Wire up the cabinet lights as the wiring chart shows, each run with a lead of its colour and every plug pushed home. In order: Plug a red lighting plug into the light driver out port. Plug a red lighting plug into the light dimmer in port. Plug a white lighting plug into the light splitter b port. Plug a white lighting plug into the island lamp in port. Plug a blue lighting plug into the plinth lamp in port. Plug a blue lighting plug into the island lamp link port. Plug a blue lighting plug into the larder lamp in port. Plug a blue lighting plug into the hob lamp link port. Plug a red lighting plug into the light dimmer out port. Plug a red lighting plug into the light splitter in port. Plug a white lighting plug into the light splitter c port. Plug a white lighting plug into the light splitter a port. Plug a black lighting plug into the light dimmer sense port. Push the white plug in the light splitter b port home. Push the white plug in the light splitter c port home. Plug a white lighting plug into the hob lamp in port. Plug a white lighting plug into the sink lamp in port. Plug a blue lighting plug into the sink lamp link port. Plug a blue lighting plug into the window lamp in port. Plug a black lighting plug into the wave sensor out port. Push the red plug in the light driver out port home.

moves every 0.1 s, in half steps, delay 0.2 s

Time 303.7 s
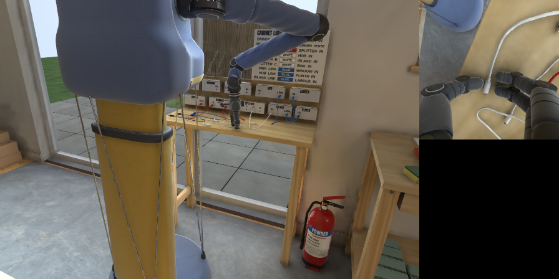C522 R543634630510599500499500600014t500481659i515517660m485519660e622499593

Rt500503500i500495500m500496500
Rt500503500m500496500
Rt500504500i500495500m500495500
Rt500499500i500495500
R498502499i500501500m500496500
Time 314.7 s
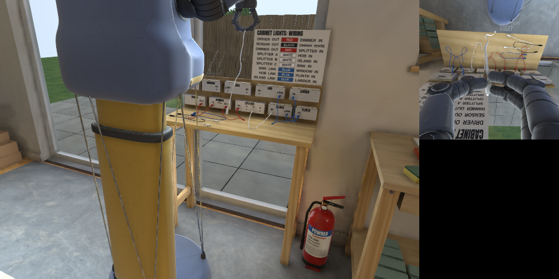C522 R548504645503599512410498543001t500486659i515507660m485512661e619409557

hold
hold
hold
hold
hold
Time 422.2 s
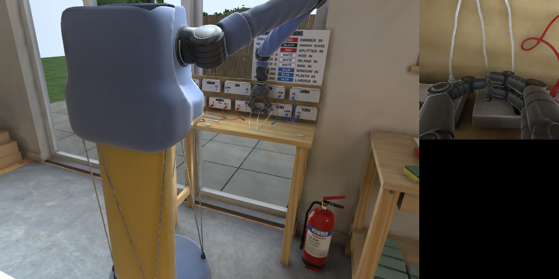C522 R582622673503599512408498540001t500487659i515507659m485513661e614465589

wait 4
Rt500517489i500489494m500483491
Rt500515490i500492494m500485492
Rt500505496i500502498m500495496
R497504501t500494500i500511500m500504498
Rt500491501i500513501m500507499
Rt500489502i500513502m500508500
Rt500494500i500507501
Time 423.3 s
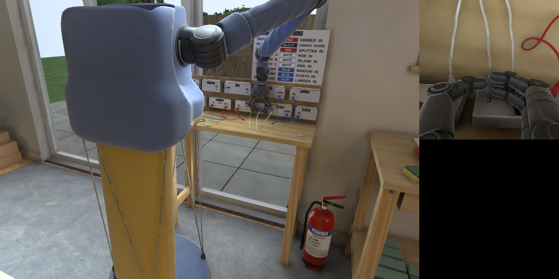C522 R582623673503599512408498540013t500481659i515517659m485517660e614466589

R497498498t500498499i500502500m500502500
Rt500501499
hold
R497500498
R497492494
R494480490
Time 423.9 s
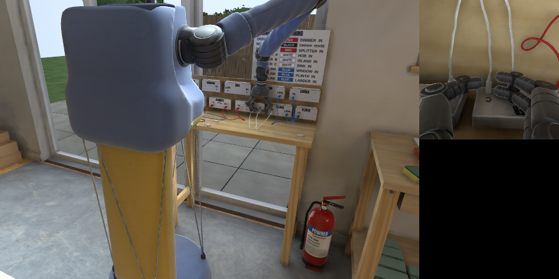C522 R582623673503599512408498540020t500478659i515521660m485521660e614465589

R493464480
R495452469
R497444454
R501436440498500499500
R504430430
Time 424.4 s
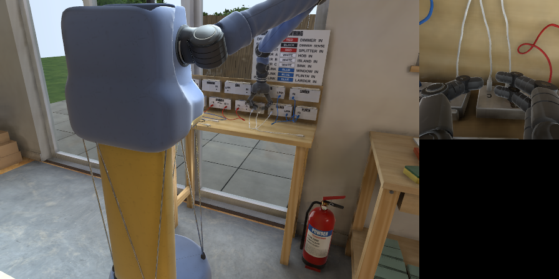C522 R581613666503599512408498540020t500478659i515521660m485521660e615459580

R504428426
R503428423
R502428425
R502428425
R503428423e503482400
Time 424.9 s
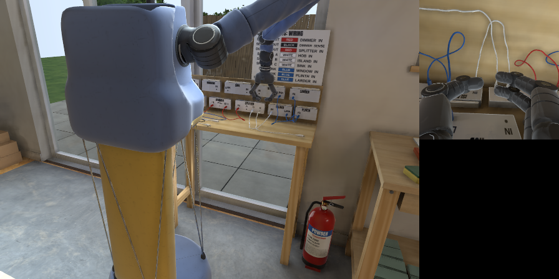C522 R582596649503599512408498539020t500478659i515521660m485521660e619449554

R503428423496502500500e504488398
R502428425
R504428426
R505428424497500498500
R504428426
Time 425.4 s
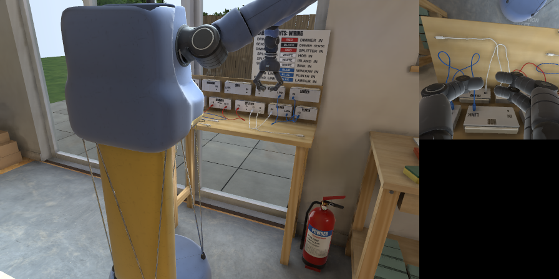C522 R584574627503599512408498540020t500478659i515521660m485521660e620447525

R503430428
R504438435496502500500
R503448444
R502458457
R499470469e474472466
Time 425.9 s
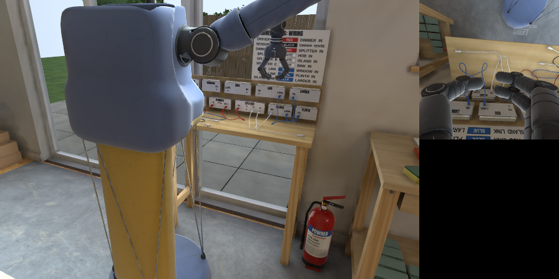C522 R585558610503599511408499540020t500478659i515521660m485521660e618450499

R498482480497500498500e472462481
Re482476494
hold
hold
hold
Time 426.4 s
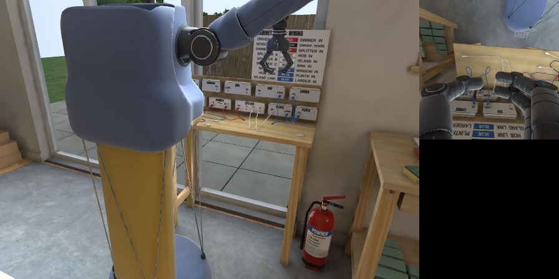C522 R585552605504599510409500540020t500478659i515521660m485521660e613445494

R497500498
hold
R498502496500502500500
R499502497
R500504496502504501500
R500504496502504501500
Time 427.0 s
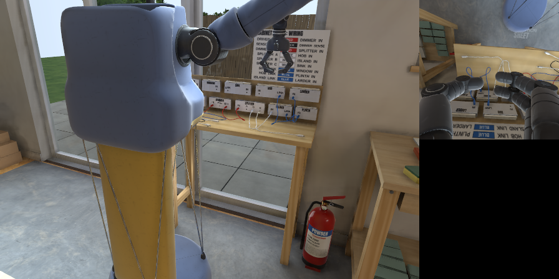C522 R586553604504599510409500541020t500478659i515521660m485521660e613445494

R501504494502504501500e502510485
R501504494501506503500e502510485
R501506494501506503500e506516485
R502508492503506502500e506522482
R502510492503508502500e505520480
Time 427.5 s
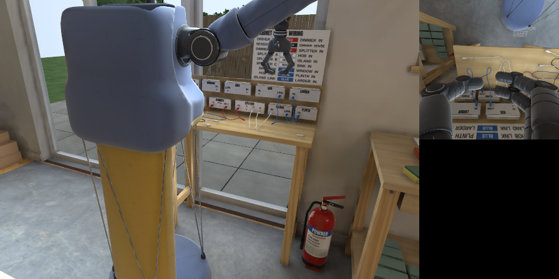C522 R587554603502599511411497546020t500478659i515521660m485521660e614448491

R503510490502508504500e505522480
R502510492502508504500
R503512490502510504500
R503514490502510504500e508528479
R502516489502510504500e506526478
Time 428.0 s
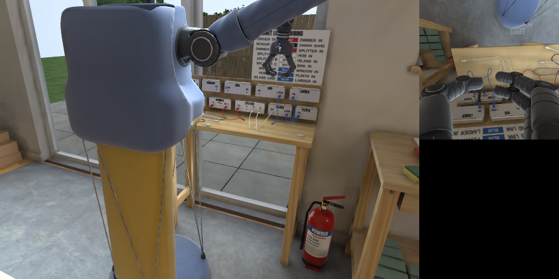C522 R589557601500599513415493552020t500478659i515521660m485521660e616454486

R501516491501512505500e509530477
R501516491503512506500e509538477
R500518493503512506500e509538477
R498520492503512506500e508538479
R497522494503512506500
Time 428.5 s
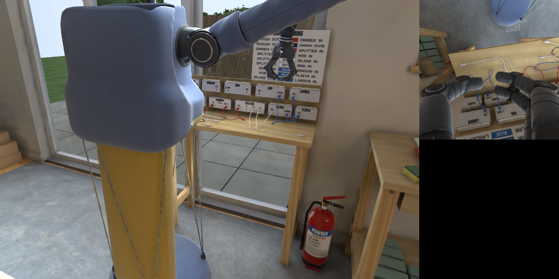C522 R590561599496599516421487560020t500478659i515521660m485521660e618462480

R497522494503512506500
R496524495502512508500
R493526496502512508500
R489526498502512508500
R488526500502512508500e512550488
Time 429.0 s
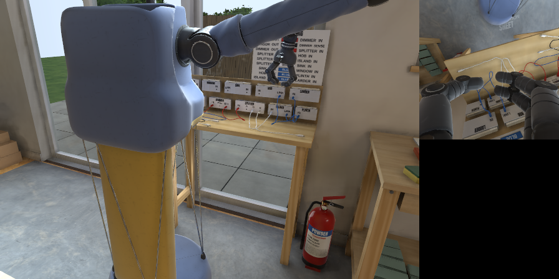C522 R589567598490598519430479568020t500478659i515521660m485521660e621474476

R487528502502512508500e514556488
R486530504502512508500e513554494
R483530506501512510500e513550494
R480530507501510510500e513554498
R478530510501510510500e513556501
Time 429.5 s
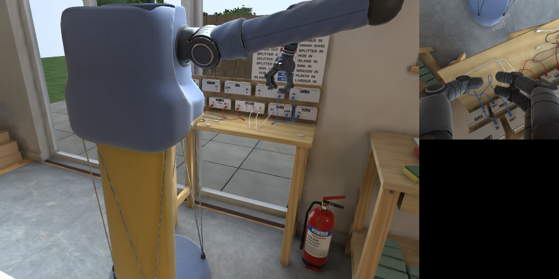C522 R587574598485596522439473575020t500478659i515521660m485521660e625488474

R475530511501510510500e511552504
R471530513500510512500e511548509
R470528515501508510500e510546511
R469530517501508510500e509546512
R466530519498508511500e513546522
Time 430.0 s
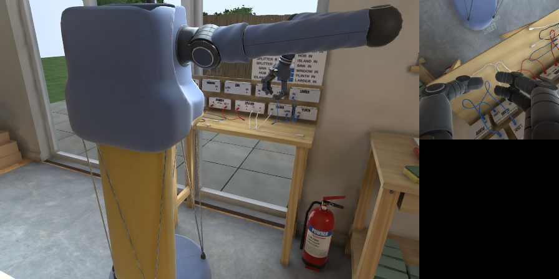C522 R581582602477594525450467580020t500478659i515521660m485521660e629504476

R463528520498508511500e514548524
R462526522499506509500e512544523
R458526524499506509500
R456526523498506511500
R456522523497504510500
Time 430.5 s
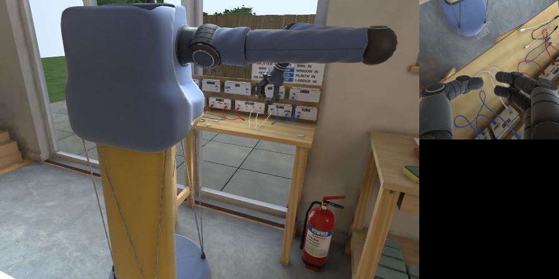C522 R571590608469592526459463583020t500478659i515521660m485521660e633518484

R455522525498504508500e513534540
R454522526498502508500e512522542
R450522526498502508500e510524546
R443522529496502507500e512534558
R446516529497502505500e510524557
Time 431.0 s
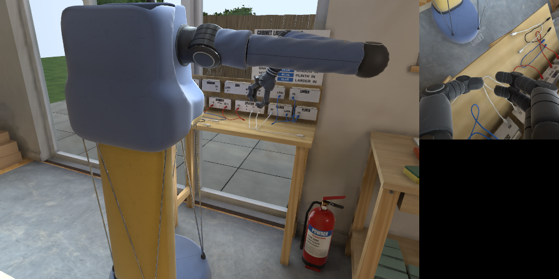C522 R560596614463590524464462585020t500478659i515521660m485521660e636528496

R452516523495502504500e509514552
R453514521495500504500e508512553
R453512521496500502500e506514557
R453512521495500501500e506512561
R455512518495500501500e504506560
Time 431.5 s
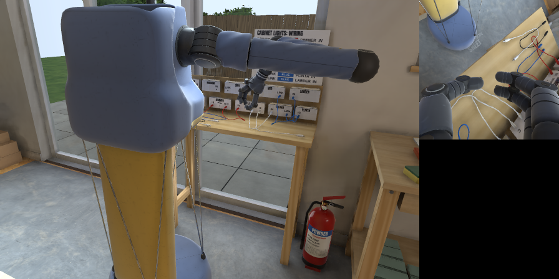C522 R548600621460589521467464587020t500478659i515521660m485521660e638534513

R458512517496498500500e504498556
R457510514497498498500e502498559
R459508515495500497500e501494566
R461508514495500497500e499490564
R465510512495498497500e499486557
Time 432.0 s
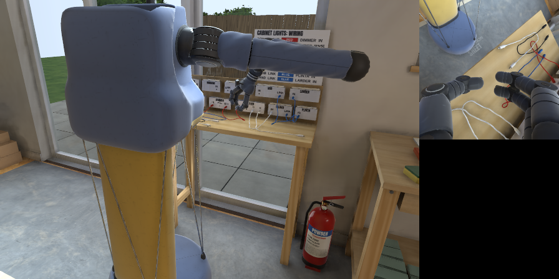C522 R537603626460590517466468589020t500478659i515521660m485521660e639534530

R467508509494498494500e499484557
R469508510494500494500e497478561
R472508509495500492500e496476558
R475506506495500492500e494470557
R479506504495498492500e493470556
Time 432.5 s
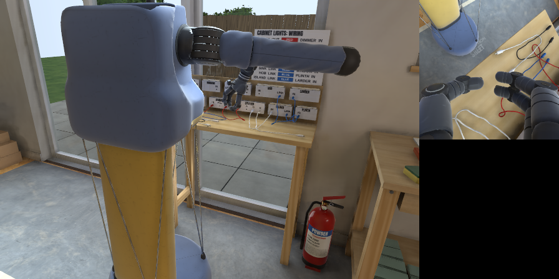C522 R529605629463592512465474590020t500478659i515521660m485521660e638529548

R481506505496498491500e492468553
R484506504496500491500e492468553
R486506504496502491500
R491506504497500489500
R495506501495500488500e489452547
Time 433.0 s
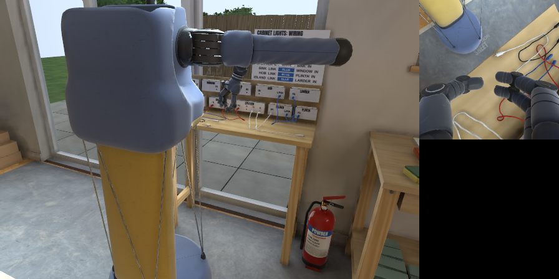C522 R524607631471595508463481591020t500478659i515521660m485521660e636522562

R495504501495500488500e489436547
R497502501497502489500e488446537
R500504500497502489500e487460534
R503504502498502487500e486462536
R503502502498502487500e487460534
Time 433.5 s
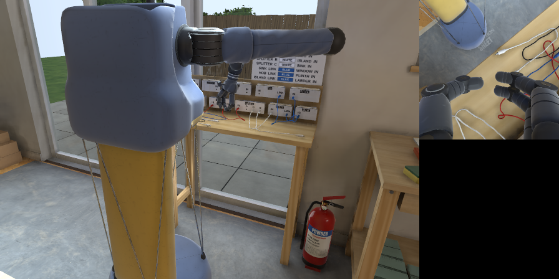C522 R524608631481598505462488592020t500478659i515521660m485521660e632511574

R504500500497502489500e484458530
R507502500499502490500e484460523
R509500501500502488500e487460522
R509500501500502488500e483462525
R509500501499502490500e482462522
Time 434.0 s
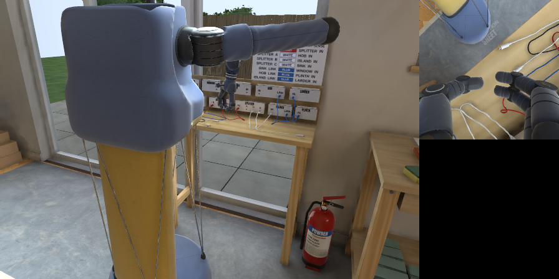C522 R526609631489599504463493593020t500478659i515521660m485521660e628500582

R511500502499502490500e483466520
R512498500499502490500e485468517
R510498499499502490500e485470517
R510498499501502491500e485472514
R511498502501502491500e488472512
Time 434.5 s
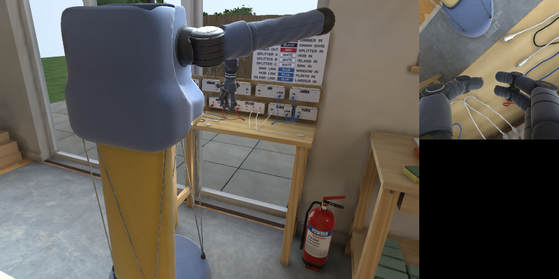C522 R530608632499600503464497593020t500478659i515521660m485521660e624491588

R509498501500502493500e489474510
R509498501500502493500e490476508
R507498500501502494500e489480507
R507498500501502494500e490480506
R505496499500502496500
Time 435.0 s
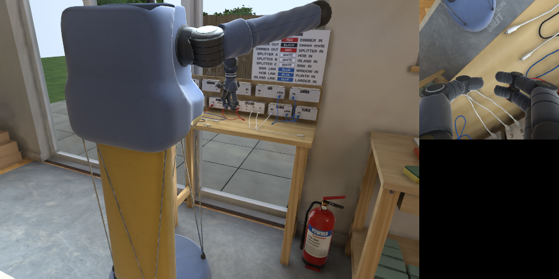C522 R533608632505600503466499594020t500478659i515521660m485521660e620484591

R505498499500502496500
R504500498
R503500499499500497500e494490503
R500500500499500497500
hold
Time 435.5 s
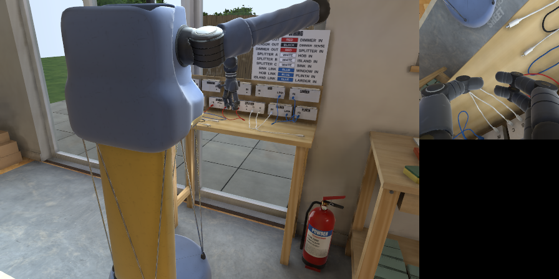C522 R535607632509600504467499594020t500478659i515521660m485521660e619481592

R498500499
hold
hold
hold
hold
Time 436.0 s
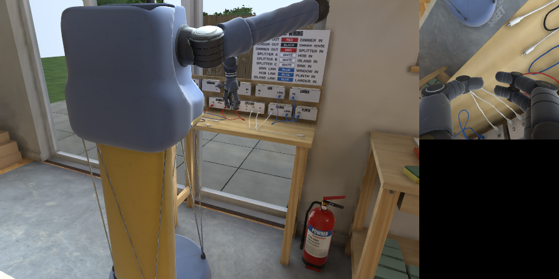C522 R536607632509599503467500594020t500478659i515521660m485521660e619481592

R496502500t500499500i500501500m500501500
R487506506500502500500t500495500i500505500m500505500e484482516
R477510515500506500500e465466535
R466516526501510498500e460476553
R456522532500512500500m500501500e459498562
R447528543500514500500
R437532551500518500500
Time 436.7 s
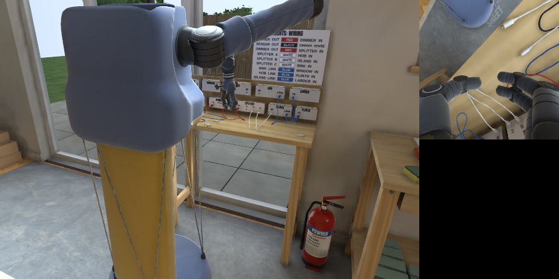C522 R530610637510599503472500596029t500473659i515525660m485525660e610476604

R430536556500520500500
R428536555500518500500e435524583
R433534551503518499500e439522573
R443534545503516499500e448526560
R459538534502514501500e466532542
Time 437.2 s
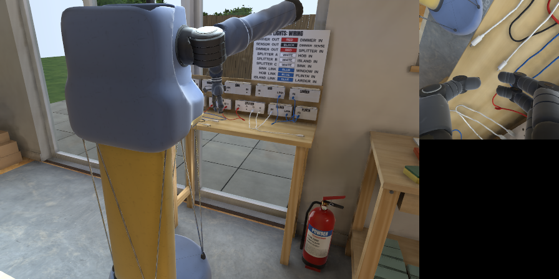C522 R512619652511599500490501600030t500473659i515526660m485525660e593483627

R478540522502512501500
R493534508502508501500
R501526503502504501500
R503518499
R501512498500502500500
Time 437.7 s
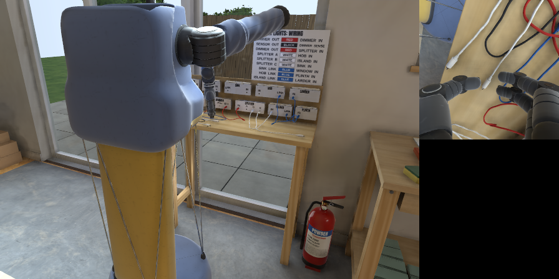C522 R507628658511599499499501600030t500473659i515526660m485525660e588490634

hold
hold
hold
R497502501
R495504501503500499500
R496506502
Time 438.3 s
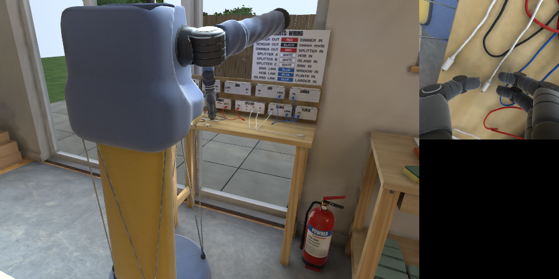C522 R507630658511599500501500600030t500473659i515526660m485525660e588492634

R500508500
R505510499
R505510499
R505510499
R504508498
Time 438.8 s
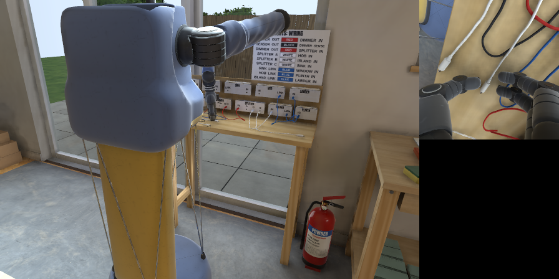C522 R508632658511599501501499600030t500473659i515526660m485525660e589493634

R504508498
R503506499
R503506499
R501506498
R502508497
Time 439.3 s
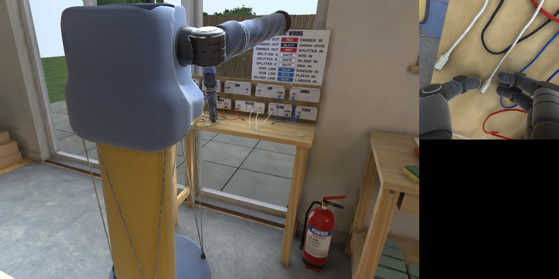C522 R510633658511599501501499600030t500473659i515526660m485525660e590494633

R503506499
R498500499i500500501
hold
R496500500
hold
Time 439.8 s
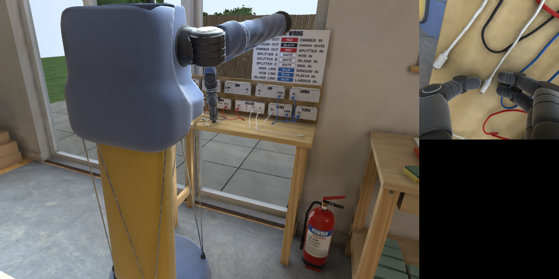C522 R510634658511599501501499600030t500473659i515525660m485525660e590495633

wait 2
Rt500504500i500497501m500497500
Rt500505500i500495500m500495500
R498502499t500505500m500495500
Rt500504500i500495500m500495500
Ri500495500m500495500
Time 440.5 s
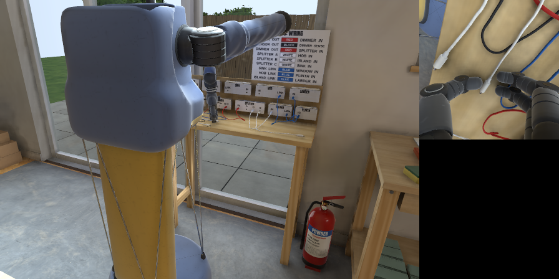C522 R510634658511599501501499600020t500478659i515521660m485521660e590495633

Rt500503500i500495500m500495500
Rt500503500i500495500m500495500
R498500499t500504500i500495500m500495500
Rt500504500i500495501m500495500
Rt500504499i500495500m500495500
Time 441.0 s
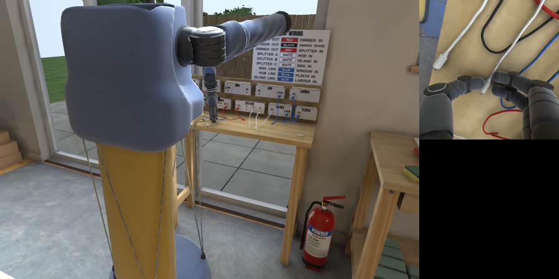C522 R510634658511599501501499600010t500482659i515515660m485514660e590495633

Rt500504500i500495500m500495500
R498502499t500499500i500495500m500495500
Ri500495500m500500499
Ri500494499
Ri500494499m500501499
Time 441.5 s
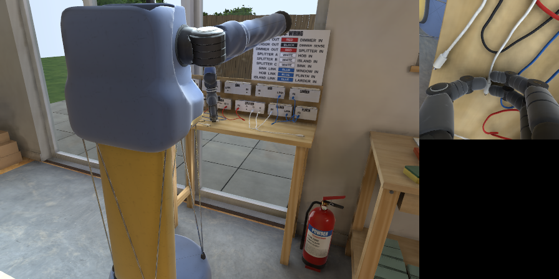C522 R510634658511599501501499600004t500483659i515508661m485510660e590495633

R498504499t500503499i500499499m500498500
Rt500505498i500499498m500496499
hold
hold
hold
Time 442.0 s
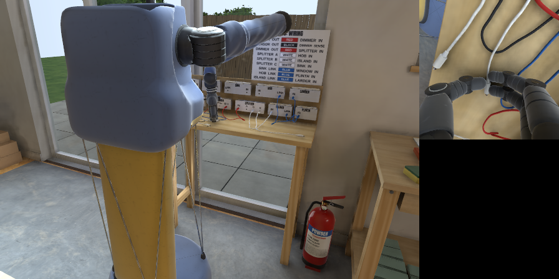C522 R510634658511599501501499600002t500484659i515507660m485510660e590495633

hold
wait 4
Rt500504498i500497498m500496498
hold
Rt500505497i500496498m500495498
hold
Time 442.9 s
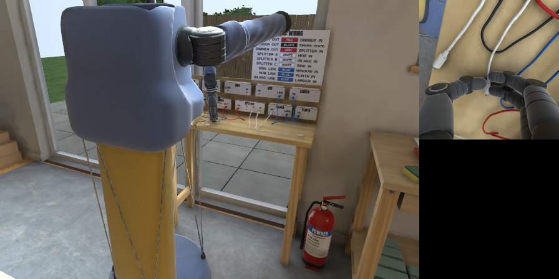C522 R510634658511599501501499600002t500484658i515507660m485510660e590495633

Rt500506497i500495498m500494497
hold
Rt500507496i500495497m500493497
R498500499
R498492499e504492498
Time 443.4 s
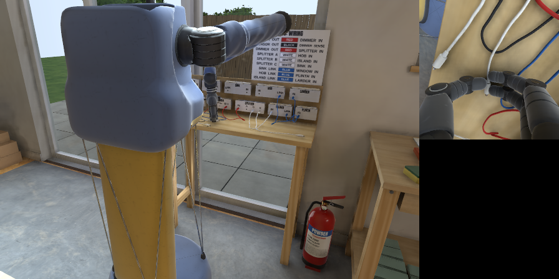C522 R510634658511599501501499600002t500484658i515507660m485510660e590495633

R497480498e504478498
R497466498e504464498
R497456498e504458498
R498446499e503450495
R498458499e502458497
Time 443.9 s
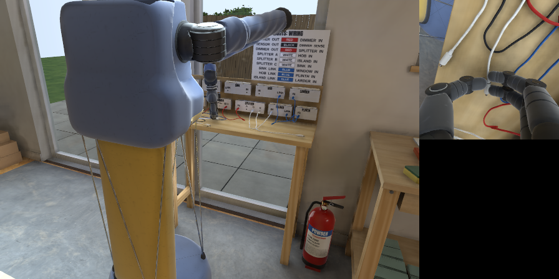C522 R510625658511599501501499600002t500484658i515507660m485510660e590488633

R498468499e503466499
R498464499e503462499
R497456498e501456498
R497460498e501460498
R497464498e503464499
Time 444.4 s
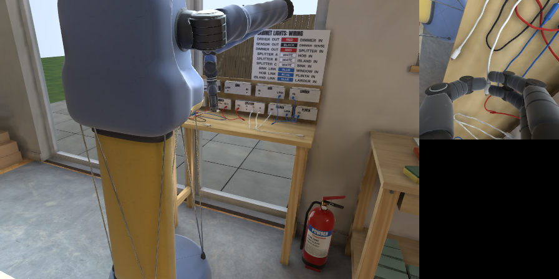C522 R510615658511599501501499600002t500484658i515507660m485510660e590477633

R498462499e503460499
R498456499e503456499
R498454499e501454498
R497456498e501454498
R497462498e501460498
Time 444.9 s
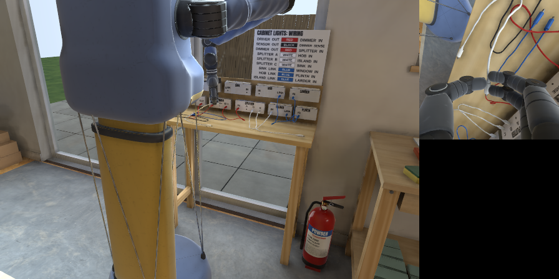C522 R510603658511599501501499600002t500484658i515507660m485510660e591466633

R498464499e504462498
R498462499e504460498
R497462501t500507497i500495498m500494497e503460499
R497472498e501468503
R497484498e502480501
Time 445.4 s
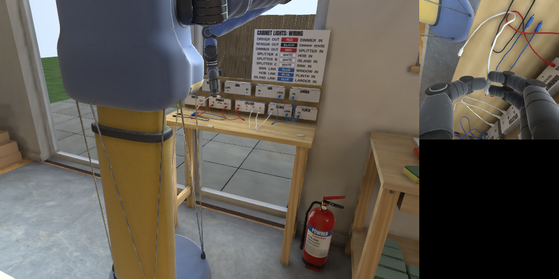C522 R510593658511599501501499600002t500484659i515507660m485510660e590455633

Rt500506497
hold
hold
hold
hold
